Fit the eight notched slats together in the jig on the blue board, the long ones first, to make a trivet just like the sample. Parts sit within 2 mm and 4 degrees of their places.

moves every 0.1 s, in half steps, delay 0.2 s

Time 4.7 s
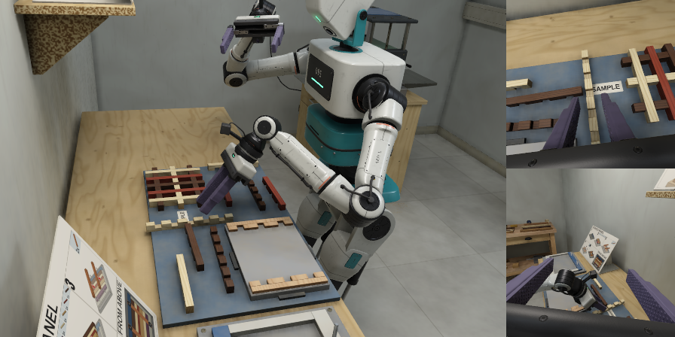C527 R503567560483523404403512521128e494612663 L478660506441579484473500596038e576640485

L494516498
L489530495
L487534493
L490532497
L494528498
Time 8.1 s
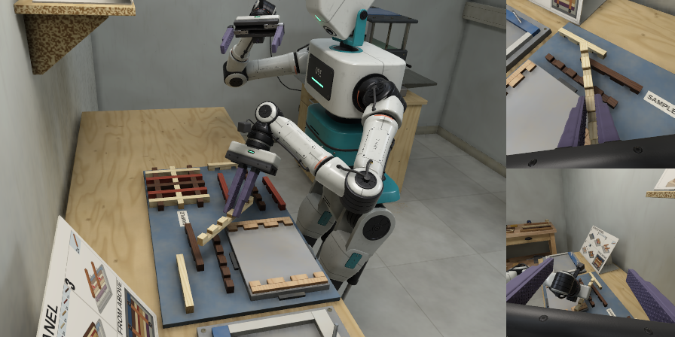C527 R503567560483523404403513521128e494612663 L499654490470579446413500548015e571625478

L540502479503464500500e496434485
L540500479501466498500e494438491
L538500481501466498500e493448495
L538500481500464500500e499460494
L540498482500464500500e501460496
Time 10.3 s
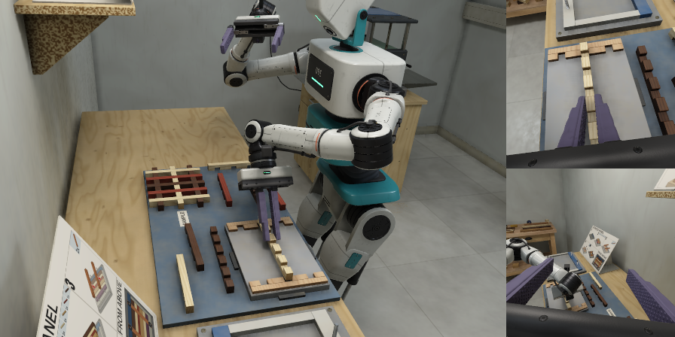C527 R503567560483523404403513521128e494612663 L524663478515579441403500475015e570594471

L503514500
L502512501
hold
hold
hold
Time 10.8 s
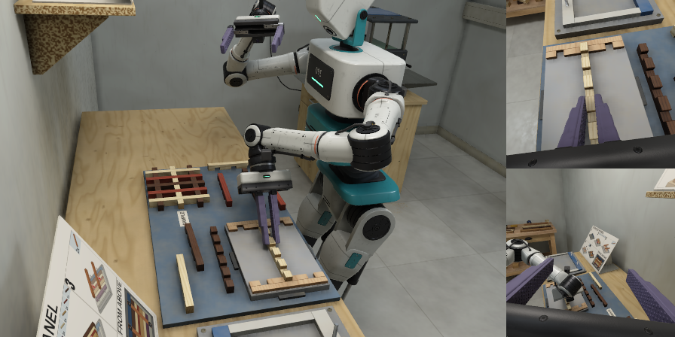C527 R504567560483523404403512521128e494612663 L524665478515579440403500475015e569595472

L502504501503500500513
L502500501
hold
hold
hold
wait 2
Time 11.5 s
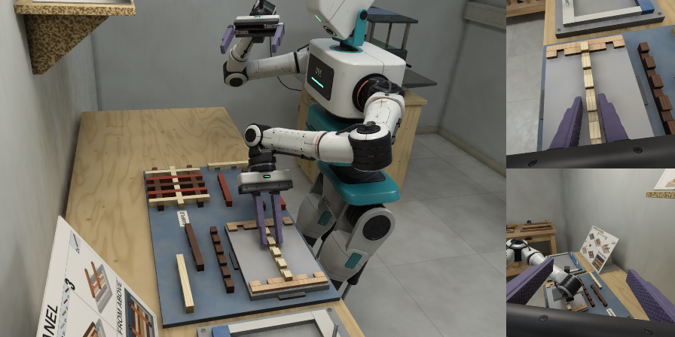C527 R504567560483523404403512521128e494612663 L524666478516579441403500475028e569595471

hold
L496472499
Re500498500 L487450498500500500505e496474502
L455460497e472464512
L423480494e445470525
L404490493498502499500e435484532
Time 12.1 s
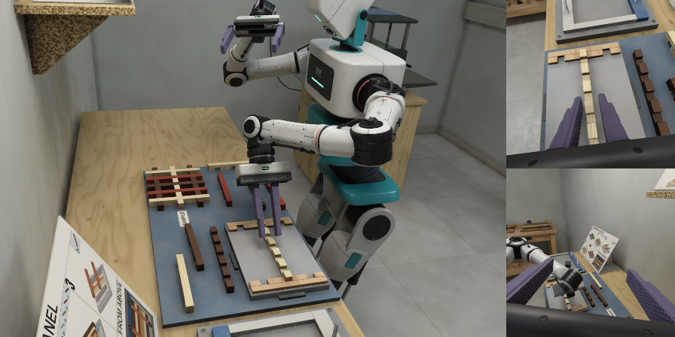C527 R504567560483523404403512520128e494612663 L521659478515579441403500475028e569592471

L404496493e434494537
L413502494499502502500e442498537
L426506494
L449514496499504502500
L474518499
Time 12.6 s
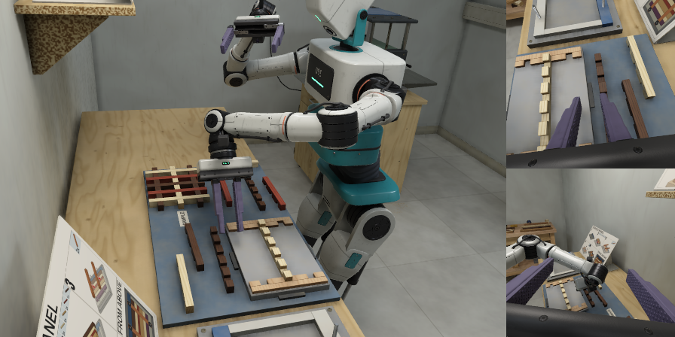C527 R503567560483523404403512521128e494612663 L497657476516579441403501475033e552588481

L491514499
hold
hold
hold
L502514497
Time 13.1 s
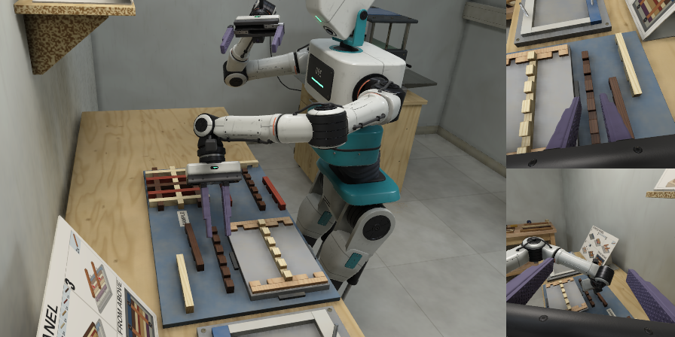C527 R503567560483523404403512521128e494612663 L492660475514579440403500477033e548590484

L503528492
L504534491
L503534492
L502528494
L501520496
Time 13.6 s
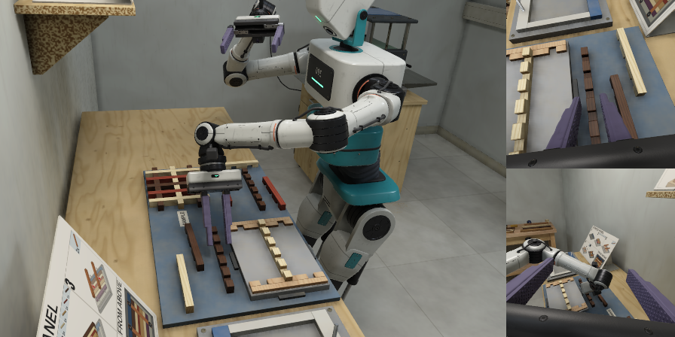C527 R503567560483523404403513521128e494612663 L492666474514579440403500477033e548592484

hold
L500502500
L500500500500500500467
hold
hold
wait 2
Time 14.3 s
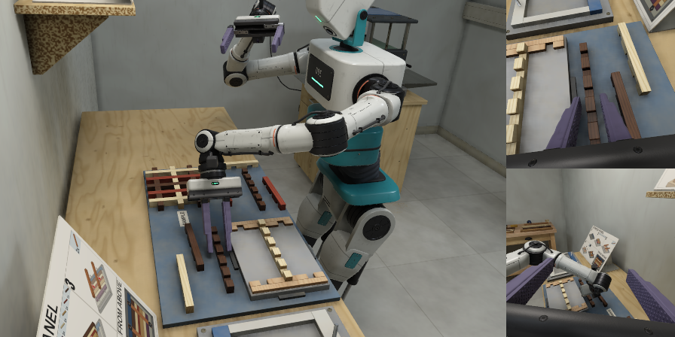C527 R504567560483523404403512520128e494612663 L492669473514579440403500477033e548594484

hold
hold
hold
L500470500
L504442501
L525432506502498501500
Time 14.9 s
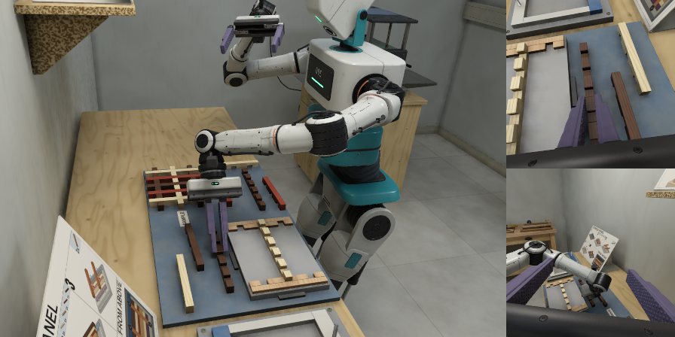C527 R503567560483523404403512521128e494612663 L492669473514579440403500477015e548594484

L550438509500498500500
L575462512e547466472
L593488515e557472469
L600498518500496497500e559490469
L602502519e556500474
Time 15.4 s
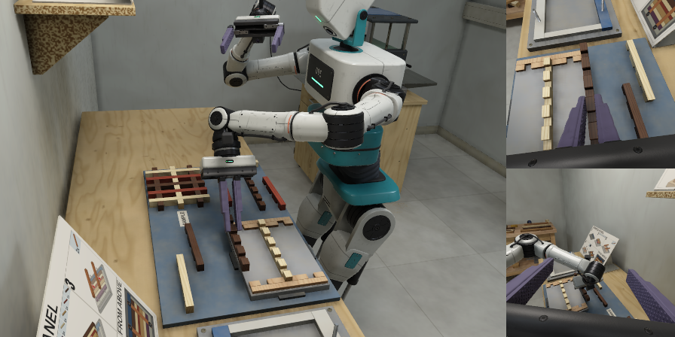C527 R503567560483523404403513520128e494612663 L503655475513579440403499477015e557586478

L602502519
L598504518
L576518515
L552534510501496498500
L528534505
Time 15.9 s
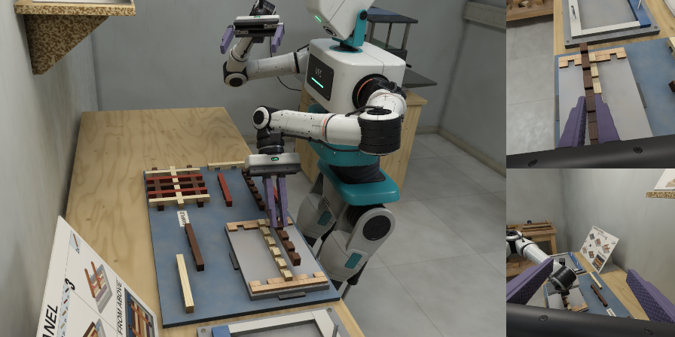C527 R504567560483523404403513520128e494612663 L530654480514579440403499476015e574586470

L509528501
L503516500
hold
hold
hold
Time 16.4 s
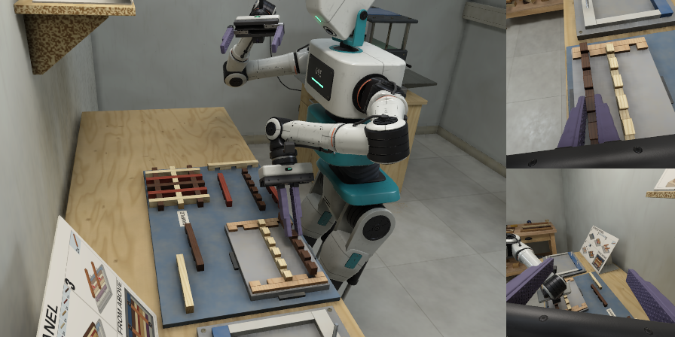C527 R503567560483523404403513521128e494612663 L537662482516579441403500475015e577589469

L500502500
L500506500
L500508500
L499510502
L500512500
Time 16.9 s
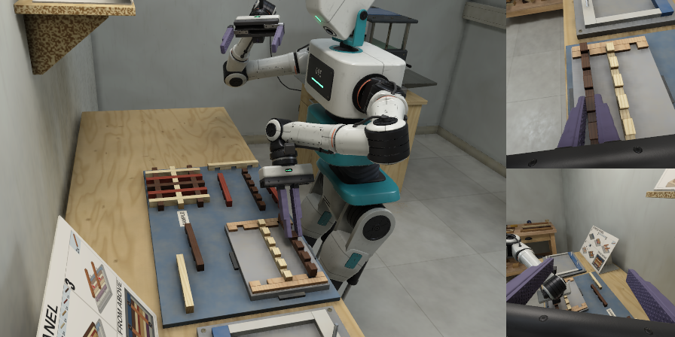C527 R504567560483523404403512521128e494612663 L537662482516579441403500475015e577590469

L500512500
L502512501
L502512501
L502508501
hold
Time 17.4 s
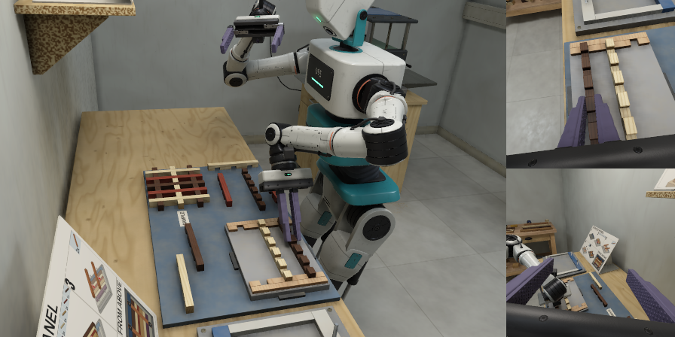C527 R503567560483523404403513521128e494612663 L537665482515579440403500475015e576591469

hold
L502504501501500498513
L502500501
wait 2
L500498500
hold
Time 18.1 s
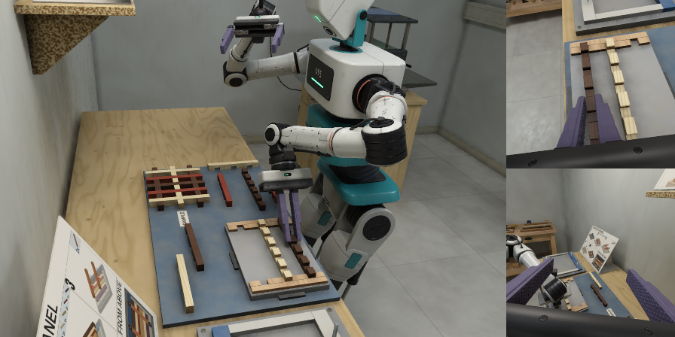C527 R503567560483523404403513521128e494612663 L537665482516579440403500475027e576591470

hold
hold
Le496486502
Le488468506
Le487462508
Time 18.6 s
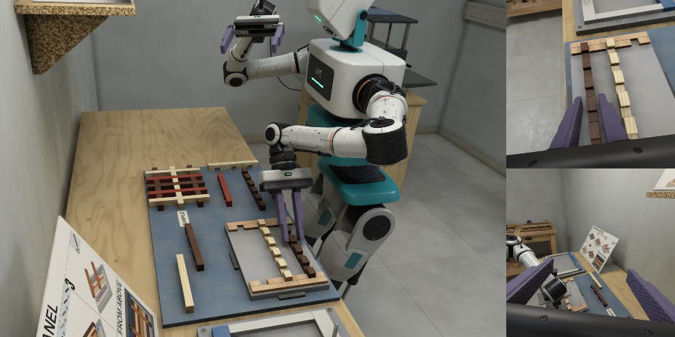C527 R503567560483523404403512521128e494612663 L537665482516579441403500475028e576591469

Le485458511
Le487458511
Le485458514
Le483454517
Le480452520
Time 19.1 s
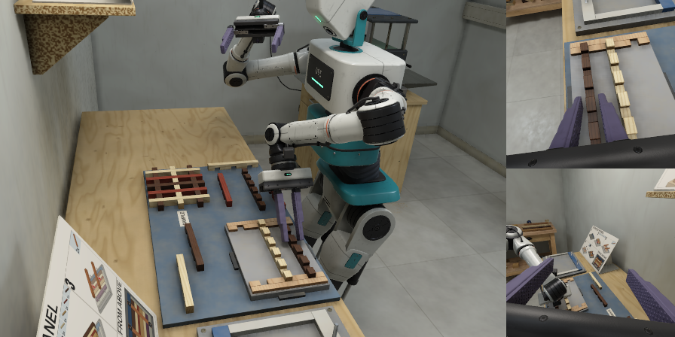C527 R503567560483523404403512521128e494612663 L537665482516579441403500475028e572580472

Le484458518
L500500500500500500500
hold
hold
L494472501500504500500e515508493
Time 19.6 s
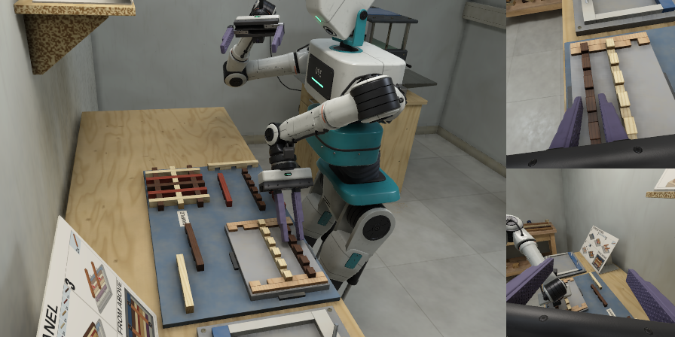C527 R503567560483523404403512520128e494612663 L537665482516579440403500475028e568570476

L483448503500508500510e528512485
L463460508500520500500e507518493
L439484513498532499500e483522500
L426496514498536499500e475516504
L425498515499536502500e474506509
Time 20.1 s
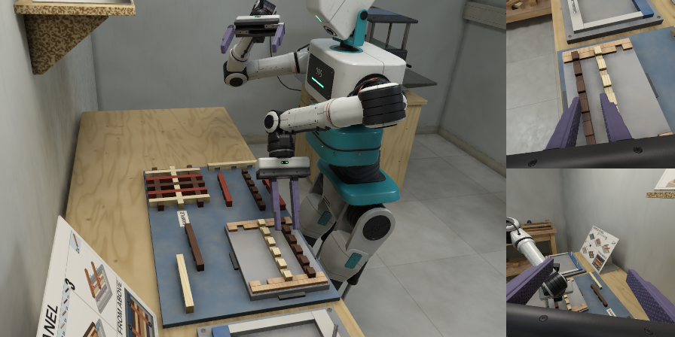C527 R504567560483523404403512520128e494612663 L531657483509579439401500486038e572572474

L427498516499536502500e477504508
L428500518500538500500e481514506
L428500518500538500500
L431500517499536502500
L434500520500536503500
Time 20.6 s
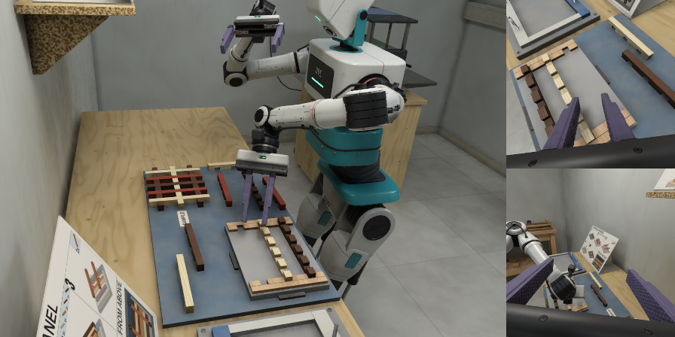C527 R503567560483523404403512521128e494612663 L510657488488578439402501521038e565575476

L440500521500536503500e501516496
L449500520499536502500e506518492
L456500520500536500500
L463498525502538501500
L469498527500538503500
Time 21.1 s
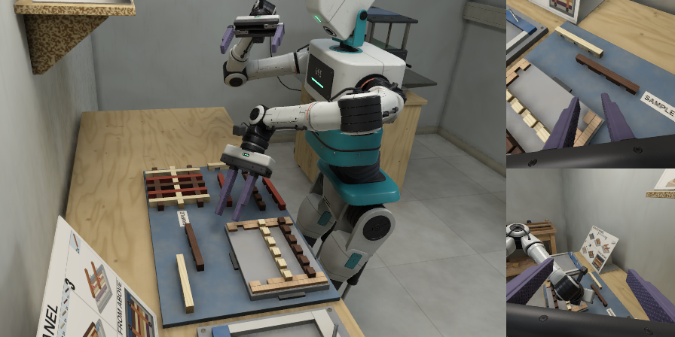C527 R503567560483523404403512521128e494612663 L494657493467578446415501553038e562578476

L475500524499536502500
L480500525500536500500
L483500527502536501500
L489500529502536501500
L493500527499536502500e534516483
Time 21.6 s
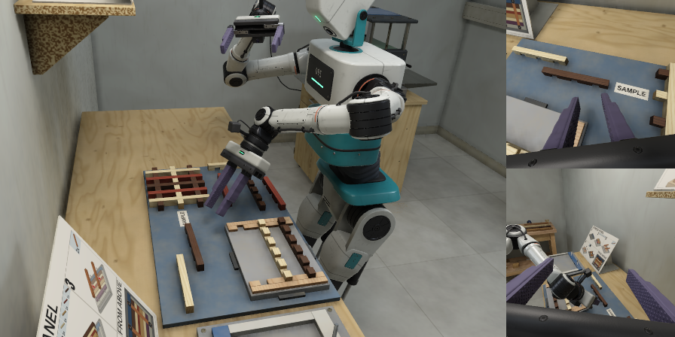C527 R503567560483523404403513520128e494612663 L486657500450578461439500579038e567579474

L495500528499536502500e533518484
L499500529500536500500
L503500530500536500500
L505500531502536501500
L507500532502536501500
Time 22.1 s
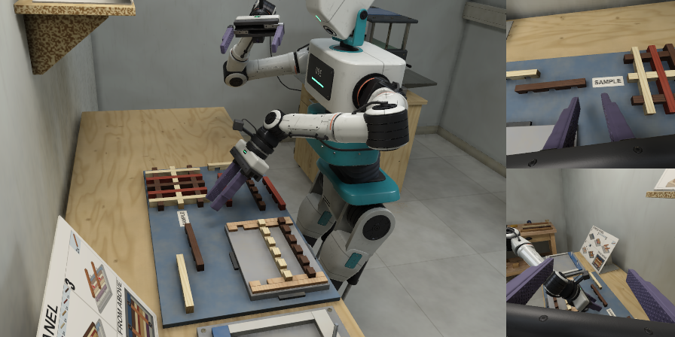C527 R503567560483523404403513520128e494612663 L485657508439577480470501595038e575582470

L511500530500536500500e540520489
L515498530500536500500e537518492
L517500532500536500500
L518500533502536501500
L521502532502536501500
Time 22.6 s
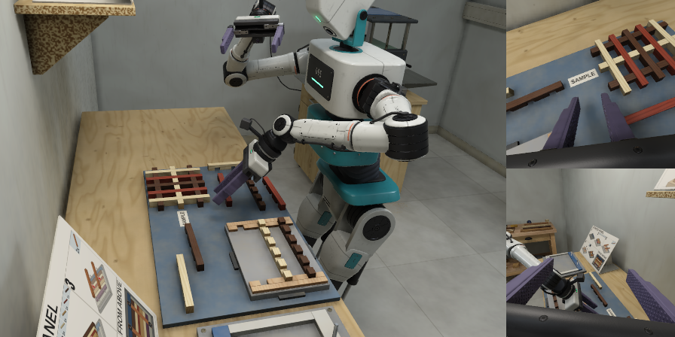C527 R503567560483523404403513520128e494612663 L488657517436577503505500600038e585586468

L522500531500538500500
L524500532500538500500
L525500530500536500500
L527500531500536500500
L527500531500536500500
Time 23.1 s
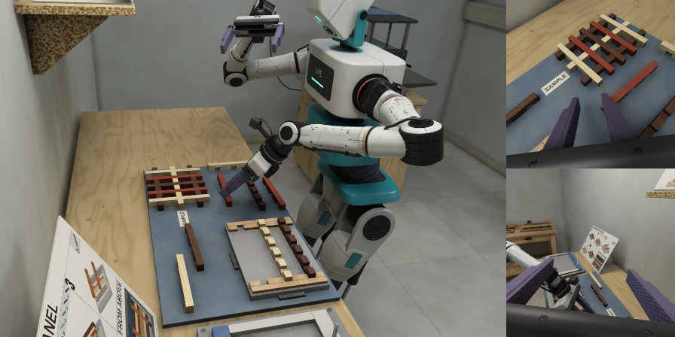C527 R503567560483523404403513520128e494612663 L494657526441577525539500592038e594589467

L528500533500536500500
L528500533500538500500
L528500530502538501500
L528500530502536501500
L530500531500536500500
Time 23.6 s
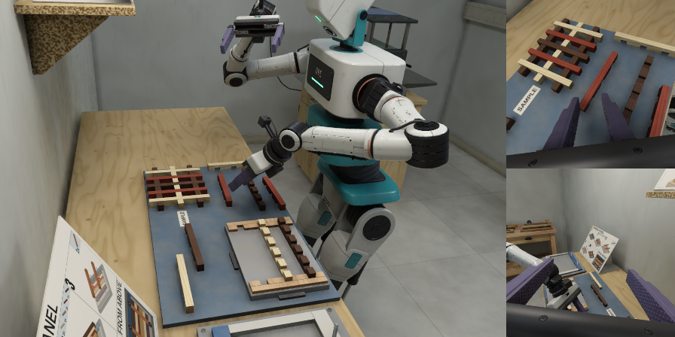C527 R504567560483523404403513520128e494612663 L502657534453576544568500573038e597590467

L530502531500538500500
L529502528500538500500
L529500528500536500500
L527502527500534500500
L527506524500530500500
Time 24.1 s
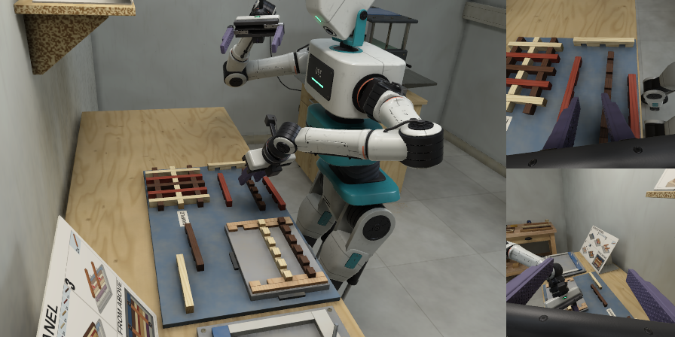C527 R503567560483523404403512521128e494612663 L510657543471576558589500545038e594590467

L520512517500522500500
L512516511500514500500
L505512503500508500500
hold
L500500500
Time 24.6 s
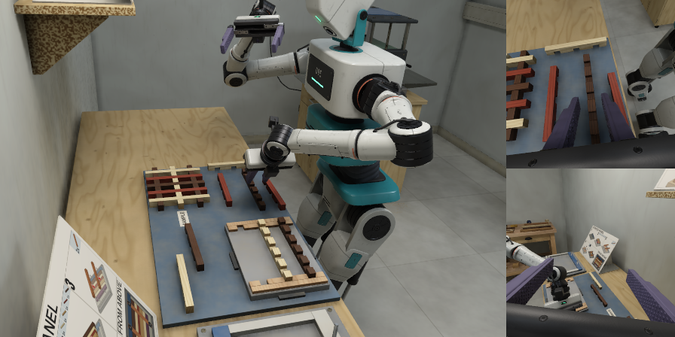C527 R503567560483523404403512521128e494612663 L515659548484576563597500525038e588590467

hold
L499502502
L498514506
L497528508
L496534509
L499534509
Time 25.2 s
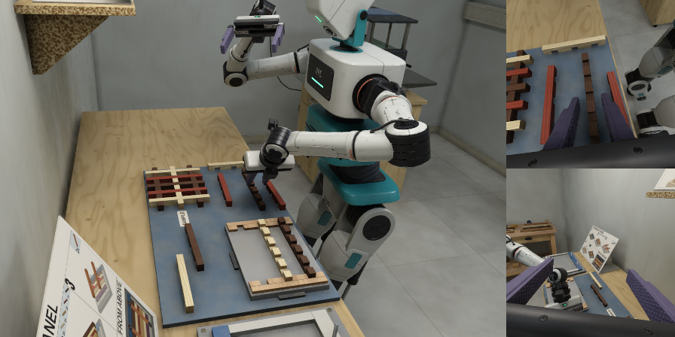C527 R504567560483523404403512521128e494612663 L515662549484576564597500524038e587590467

L500528507
L499518504
L499510502
hold
hold
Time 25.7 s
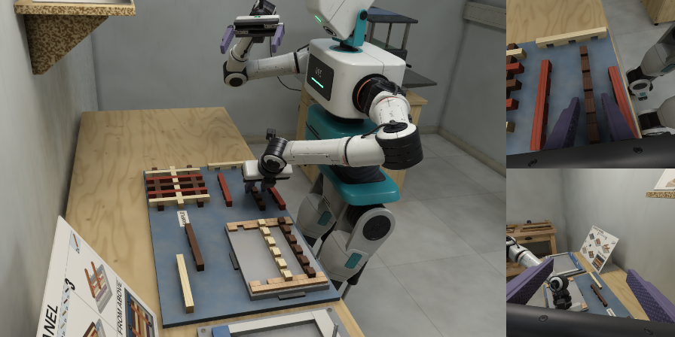C527 R503567560483523404403512521128e494612663 L514669550484576564597500524038e583592468

L500500500500500500462
hold
hold
hold
hold
hold
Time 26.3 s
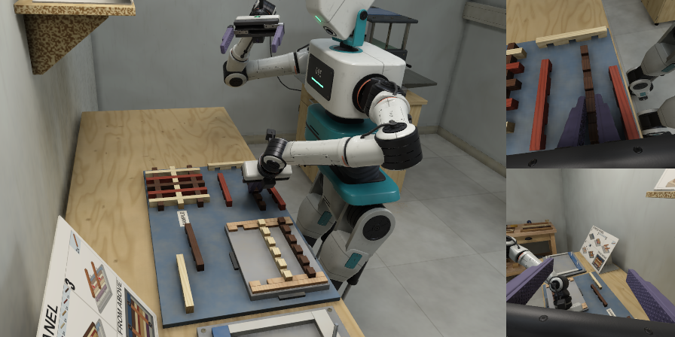C527 R503567560483523404403512521128e494612663 L514669550484576564597500524016e583592468

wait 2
L500470500
L501440496
L500432473500500500500e532482496
L498438444
L498464417
L498488403
